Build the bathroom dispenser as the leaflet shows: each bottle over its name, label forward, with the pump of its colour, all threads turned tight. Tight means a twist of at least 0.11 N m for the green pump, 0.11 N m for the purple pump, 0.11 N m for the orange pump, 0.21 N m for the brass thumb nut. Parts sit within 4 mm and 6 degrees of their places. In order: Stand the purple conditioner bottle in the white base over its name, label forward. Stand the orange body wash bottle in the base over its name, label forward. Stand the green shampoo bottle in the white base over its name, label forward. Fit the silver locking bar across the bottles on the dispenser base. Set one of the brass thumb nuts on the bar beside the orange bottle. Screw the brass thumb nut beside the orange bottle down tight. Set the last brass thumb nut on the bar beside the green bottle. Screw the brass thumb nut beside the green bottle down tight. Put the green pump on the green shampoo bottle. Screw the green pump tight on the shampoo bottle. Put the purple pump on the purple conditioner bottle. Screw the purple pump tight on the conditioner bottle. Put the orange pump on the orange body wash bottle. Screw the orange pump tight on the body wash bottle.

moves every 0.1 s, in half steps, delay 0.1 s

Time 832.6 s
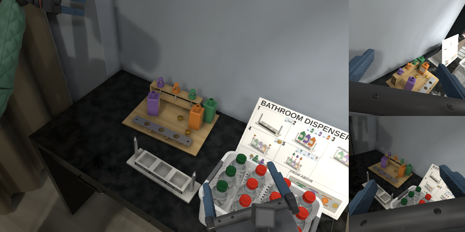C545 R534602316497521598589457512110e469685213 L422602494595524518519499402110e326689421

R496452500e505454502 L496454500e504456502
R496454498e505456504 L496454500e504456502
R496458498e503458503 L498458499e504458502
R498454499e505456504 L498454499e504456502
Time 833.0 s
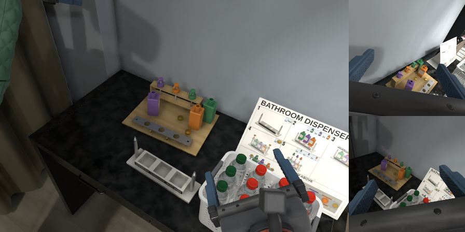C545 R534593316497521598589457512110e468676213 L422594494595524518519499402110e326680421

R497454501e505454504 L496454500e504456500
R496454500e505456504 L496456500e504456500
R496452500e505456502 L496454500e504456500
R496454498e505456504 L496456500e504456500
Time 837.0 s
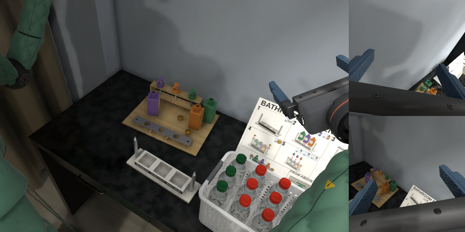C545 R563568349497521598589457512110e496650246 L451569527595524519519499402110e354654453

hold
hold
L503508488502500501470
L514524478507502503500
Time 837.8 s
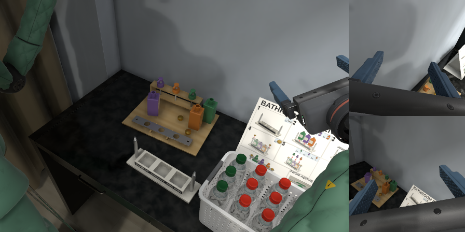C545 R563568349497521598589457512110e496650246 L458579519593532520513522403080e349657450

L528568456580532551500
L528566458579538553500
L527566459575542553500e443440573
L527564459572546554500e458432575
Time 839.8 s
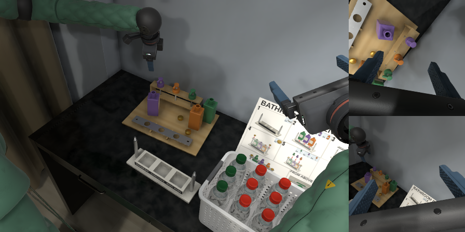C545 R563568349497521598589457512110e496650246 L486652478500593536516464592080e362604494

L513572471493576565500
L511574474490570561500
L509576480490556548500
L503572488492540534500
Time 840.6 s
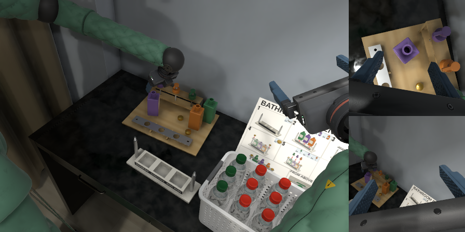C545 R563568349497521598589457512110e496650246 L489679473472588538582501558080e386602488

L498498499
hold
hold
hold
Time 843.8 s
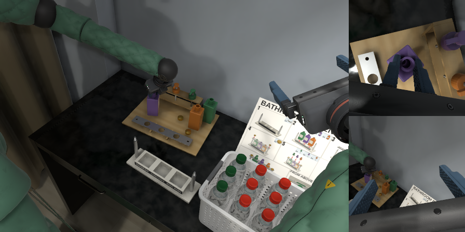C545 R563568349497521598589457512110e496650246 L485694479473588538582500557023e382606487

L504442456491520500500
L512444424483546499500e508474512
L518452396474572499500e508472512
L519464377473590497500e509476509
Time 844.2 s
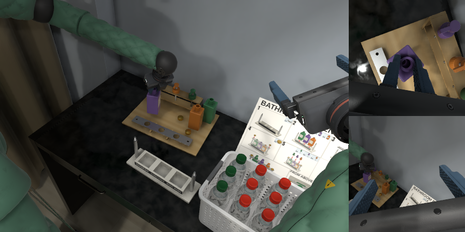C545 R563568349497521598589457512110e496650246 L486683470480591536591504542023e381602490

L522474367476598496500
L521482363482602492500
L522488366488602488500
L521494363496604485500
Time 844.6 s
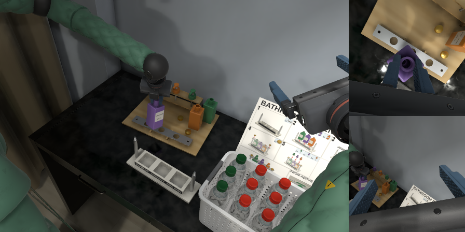C545 R563568349497521598589457512110e496650246 L491678444504597526597503476023e382597492

L523500364501604483500
L521506363509604480500
L520512367514600478500
L518520381515580480500
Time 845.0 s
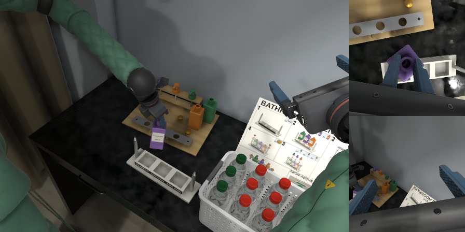C545 R563568349497521598589457512110e496650246 L496678416531594514554494416023e389595490

L513526401514560484500
L507530431508536488500
L503528464502516495500
L499516487501504498500
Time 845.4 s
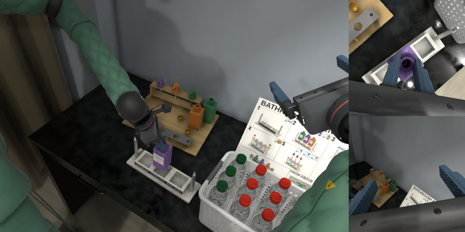C545 R563568349497521598589457512110e496650246 L500684395546589505511500401023e398597485

L498504495
hold
hold
hold
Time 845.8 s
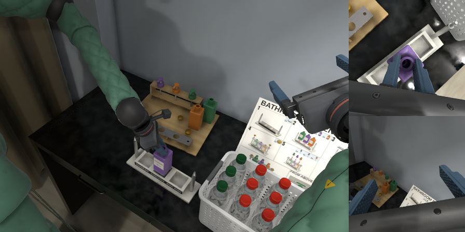C545 R563568349497521598589457512110e496650246 L500687393546588504509500400023e398599483

L496496498
L497498497500498500500
L497502497
L496506498
L496508500
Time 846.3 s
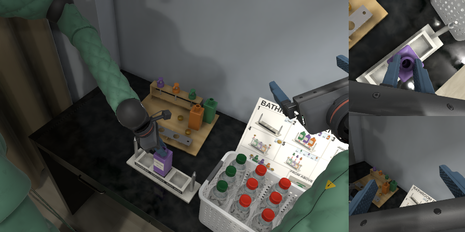C545 R563568349497521598589457512110e496650246 L500687393546589505510500401023e399599483

L496508500
L497508501
L498508499
L496508498
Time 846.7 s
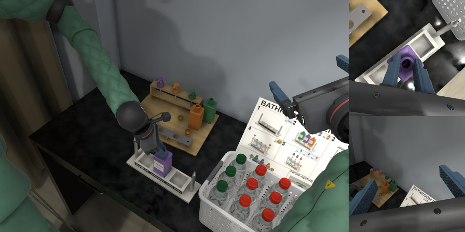C545 R563568349497521598589457512110e496650246 L500690393546588505510500401023e398601482

L496506498
L496508500
L496508500
L496508500
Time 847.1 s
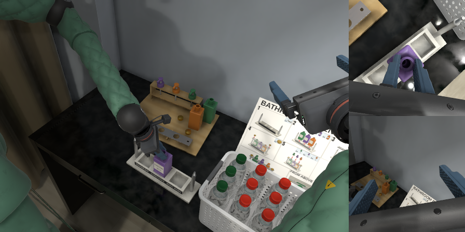C545 R563568349497521598589457512110e496650246 L500692393546588505510500401023e398602481

hold
hold
L498496499
hold
hold
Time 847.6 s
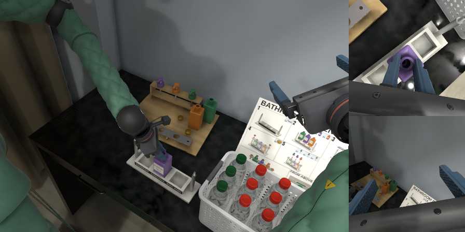C545 R563568349497521598589457512110e496650246 L500694393546588505510500401023e398603481

hold
hold
hold
L498498499501500498523
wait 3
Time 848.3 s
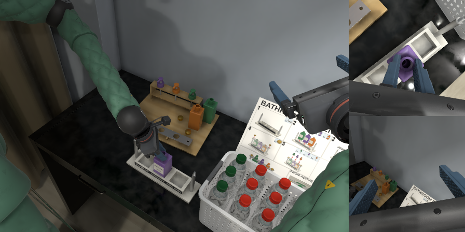C545 R563568349497521598589457512110e496650246 L500694393547588505510500401031e398603481

L496496500
hold
L494490499
L487480499
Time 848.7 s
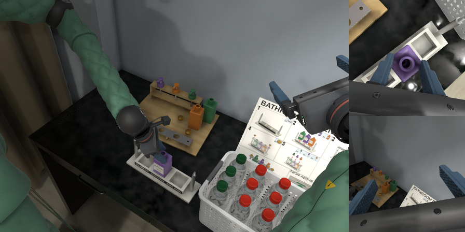C545 R563568349497521598589457512110e496650246 L500694393547588505510500401046e398603481

L482466501
L479454508
L486448527498504499534
L498450554499508497500
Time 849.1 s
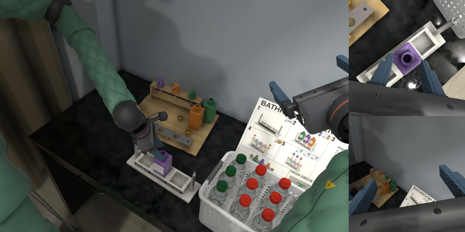C545 R563568349497521598589457512110e496650246 L497688393547588505510500401046e396600484

L513456580499510497500
L527462602498514495500
L537470615499516493500
L541478619500516491500
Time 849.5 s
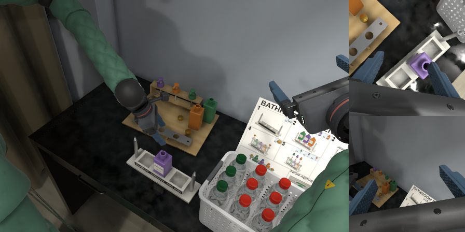C545 R563568349497521598589457512110e496650246 L500679409549587501503499400080e390587493

L546482623500516491500
L548488618499518493500
L553494618500518491500
L555500614500516491500e519458502
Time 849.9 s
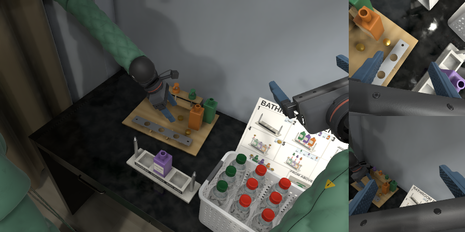C545 R563568349497521598589457512110e496650246 L510676434553584494491499400080e385574499

L551506601500514491500e533462495
L547512582501510494500e545468487
L541516560502506495500
L527518532
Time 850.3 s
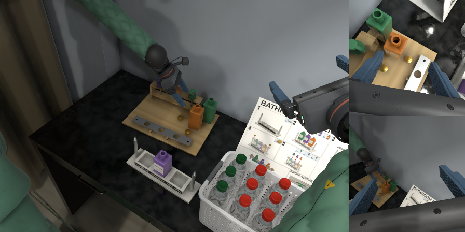C545 R563568349497521598589457512110e496650246 L522678455557581488480499402080e389565499

L516514514
L505504504500500500500
hold
hold
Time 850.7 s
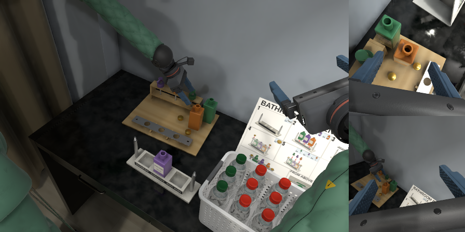C545 R563568349497521598589457512110e496650246 L526681460558581488479500402080e393565497

hold
hold
hold
L495500496
hold
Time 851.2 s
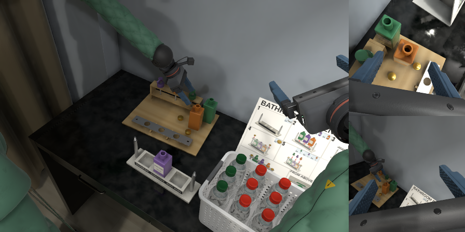C545 R563568349497521598589457512110e496650246 L526681460558581488479500402080e393565497

hold
hold
L502506495500500500464
L511518494
L524534491
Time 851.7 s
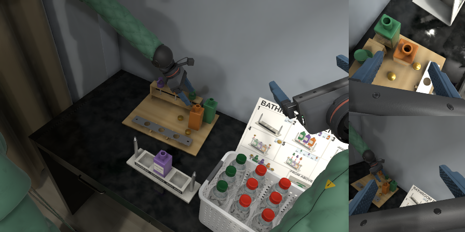C545 R563568349497521598589457512110e496650246 L527682460558581488479500402080e394566497

L530544491
L526542490
L520532494
L516522494
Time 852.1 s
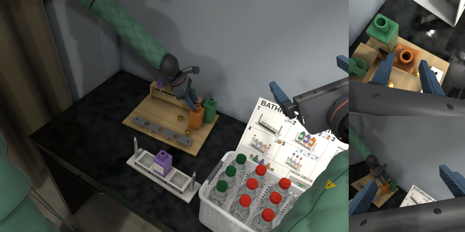C545 R563568349497521598589457512110e496650246 L533690458557581487479500402044e401571492

L509518495
L503508497
hold
L496496498
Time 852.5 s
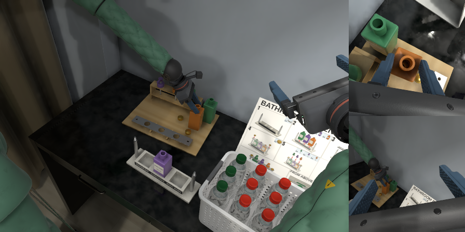C545 R563568349497521598589457512110e496650246 L536695458558581487479500402044e405575489

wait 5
L494496499
hold
hold
L497496497
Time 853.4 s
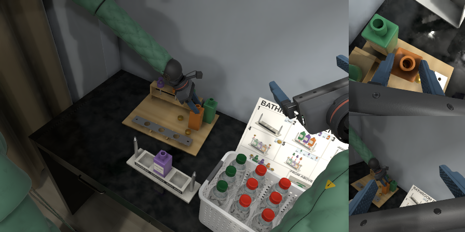C545 R563568349497521598589457512110e496650246 L536695458558581488479500402044e404574489

L497496497500500500460
L495496498500500500460
L495496498500500500460
L495496498500500500463
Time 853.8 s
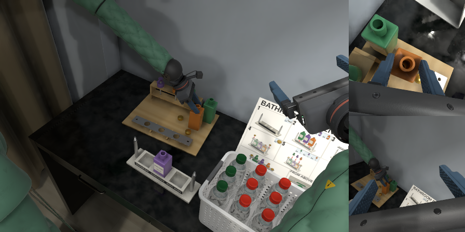C545 R563568349497521598589457512110e496650246 L536695458558581488479500402036e405574489

hold
hold
L495488498
L495472496
L498452486500496500500
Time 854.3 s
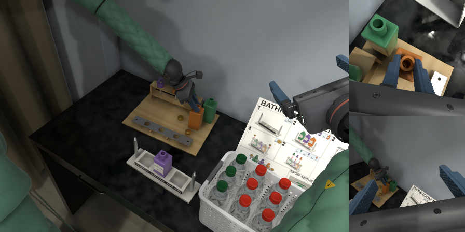C545 R563568349497521598589457512110e496650246 L536694458557581487479500402023e405574489

L497442468499490502500
L503442440497478507500
L511450411496462514500
L519462388498448514500
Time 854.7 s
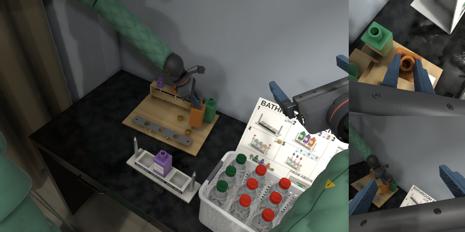C545 R563568349497521598589457512110e496650246 L536684452556582492487499401023e403571491

L522472376499438513500
L515480369500432511500
L497486369503428508500
L470490371505426504500e576552418
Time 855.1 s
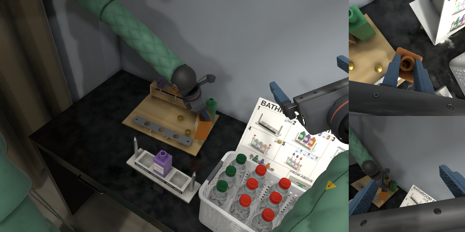C545 R563568349497521598589457512110e496650246 L540679428547588513529498404023e416578481

L439496377507428499500e560556424
L419502392510432493500e544562430
L408510396511432490500e537572427
L414516403511440490500e531574424
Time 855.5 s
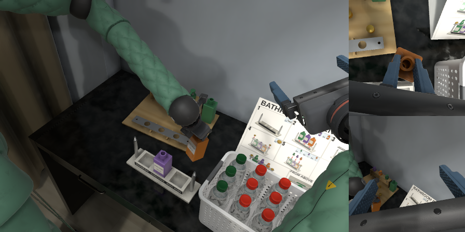C545 R563568349497521598589457512110e496650246 L530678403534586538572502431023e427588467

L431524415510456491500e528568427
L454530436507472494500e520554439
L473532457504484495500
L486524478
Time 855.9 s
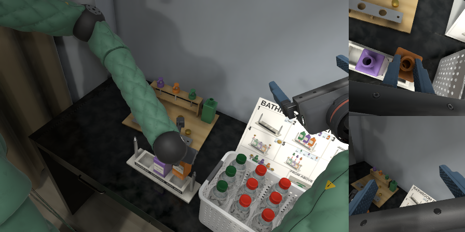C545 R563568349497521598589457512110e496650246 L516683386524581554591500459023e432602454

L492510492
hold
hold
hold
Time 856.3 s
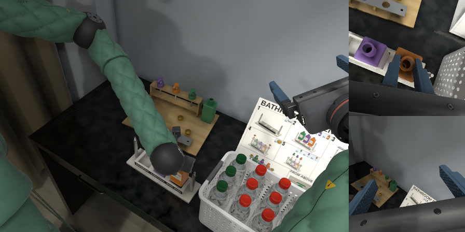C545 R563568349497521598589457512110e496650246 L515687383523580555592500461023e432605451

hold
hold
L498496499
hold
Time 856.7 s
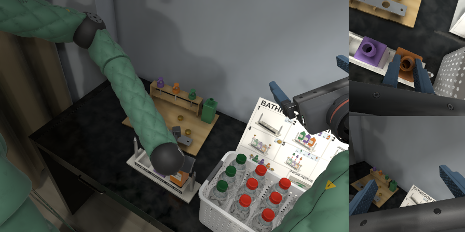C545 R563568349497521598589457512110e496650246 L515687383523580555592500461023e432605451

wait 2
L497498501500498500500
L497502501
L497504501500498500500
L498506499
